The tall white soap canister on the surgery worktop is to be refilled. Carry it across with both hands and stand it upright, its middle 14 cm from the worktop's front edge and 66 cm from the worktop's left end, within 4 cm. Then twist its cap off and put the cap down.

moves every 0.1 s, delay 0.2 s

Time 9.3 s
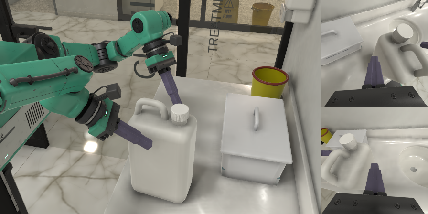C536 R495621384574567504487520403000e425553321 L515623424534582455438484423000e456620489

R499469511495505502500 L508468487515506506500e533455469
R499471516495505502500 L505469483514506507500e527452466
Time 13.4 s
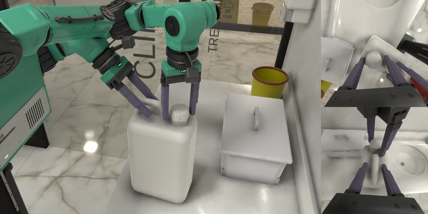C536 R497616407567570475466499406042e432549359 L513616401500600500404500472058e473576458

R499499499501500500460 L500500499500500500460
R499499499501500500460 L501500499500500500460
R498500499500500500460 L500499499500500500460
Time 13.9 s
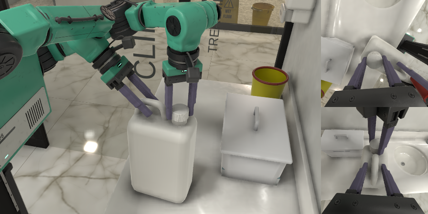C536 R497616407567570476466500406024e432549358 L513616401500600500404500472044e473576458

L499499499500467500490
L499499499500454500490
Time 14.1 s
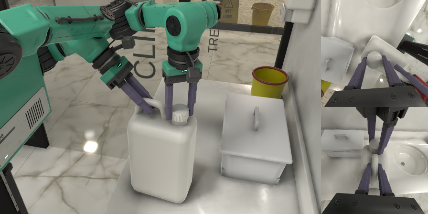C536 R497616407567570476466500406018e432549358 L513616401500600500405500469043e473576458

L499499499500447500500
L499499499501445500500
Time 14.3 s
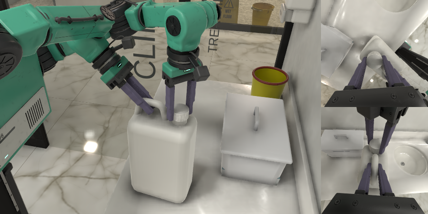C536 R497616407567570476466500406018e432549358 L513616401500600500417500444043e473576458

L499499499501444500500
L499499499500444500500
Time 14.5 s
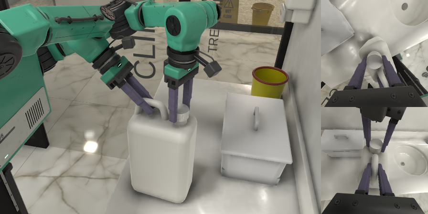C536 R497616407567570476466500406018e432549358 L513616401500600500446500416043e473576458

L499499500501445500500
L499499500501447500500e498494498
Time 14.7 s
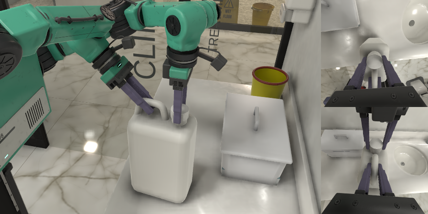C536 R497616407567570476466500406018e432549358 L513616401500600500484500401043e473576458

L499499500501453500500
L499499500501471500500
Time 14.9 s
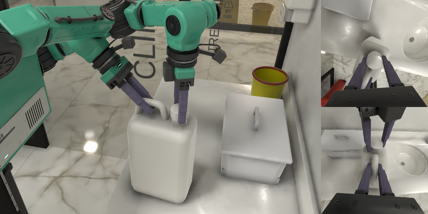C536 R497616407567570476466500406018e432549358 L513616401500600500524500403043e473575458

hold
L499499500501498500500
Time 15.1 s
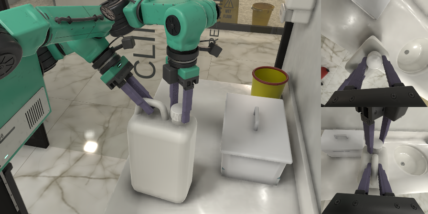C536 R497616407567570476466500406018e432549358 L513616401500600500553500415043e472574458

hold
hold
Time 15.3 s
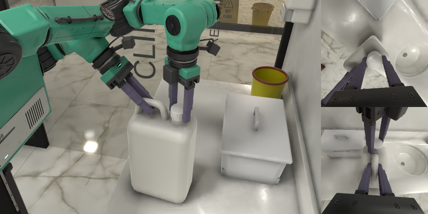C536 R497616407567570476466500406018e432549358 L513616401500600500556500417043e472574458

L499499500500500500513
hold
hold
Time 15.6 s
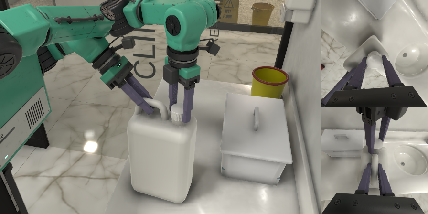C536 R497616407567570476466500406018e432549358 L513616401500600500556500417043e472574458

L498499499501501500500
L498499499501503500500
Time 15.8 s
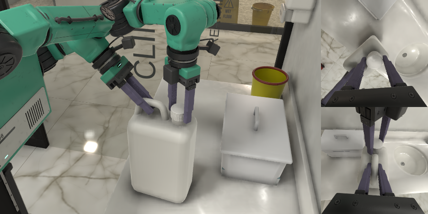C536 R497616407567570476466500406018e432549358 L513616401500600499557499418056e472574458

L498499500500517500500
L498499500500533500500
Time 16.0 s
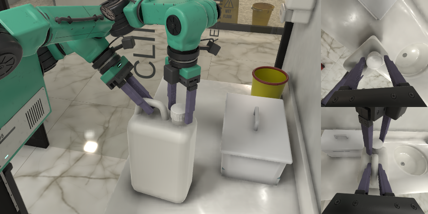C536 R497616407567570476466500406018e432549358 L513616401500600500556500417056e472574458

L498499500500545500500
L499500499500552500500
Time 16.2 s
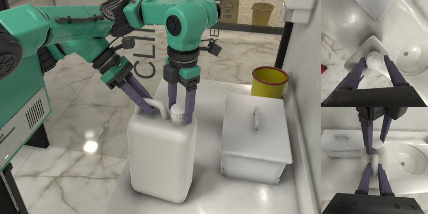C536 R497616407567570476466500406018e432549358 L513616401500600500548500412056e472574458

L498500499500555500500
L498499499500556500500
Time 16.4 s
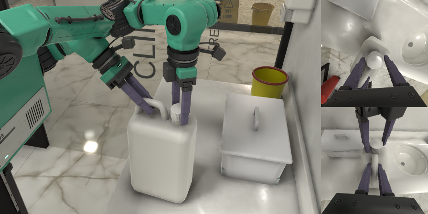C536 R497616407567570476466500406018e432549358 L513616401500600500518500402056e472574458

L498499500499556500500
L498499499499555500500
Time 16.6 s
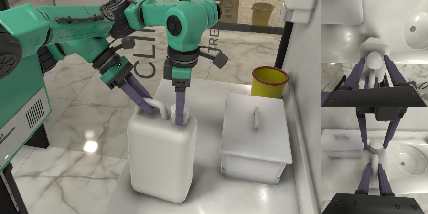C536 R497616407567570476466500406018e432549358 L513616401500600500477500403056e473575457

L499499500500552500500
L499499499500547500500
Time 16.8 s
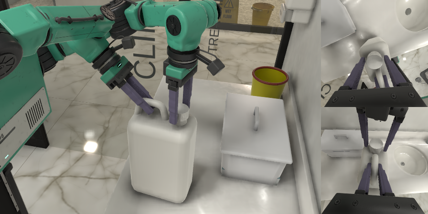C536 R497616407567570476466500406018e432549358 L513616401500600500440500420056e473576458

L498499499500529500500
L498499500500511500500
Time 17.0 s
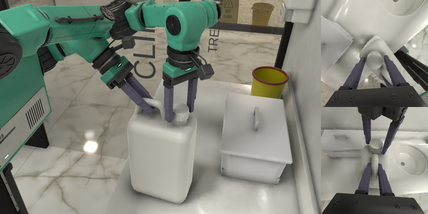C536 R497616407567570476466500406018e432549358 L513616401500600500410500456056e473576457

L498499500
hold
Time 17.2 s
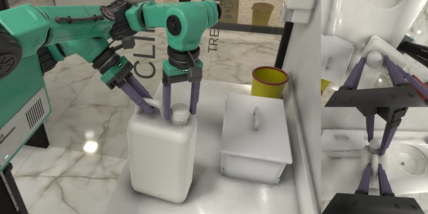C536 R497616407567570476466500406018e432549358 L513616401500600500404500471056e473577457

L498500499500499500460
L498499499500499500460
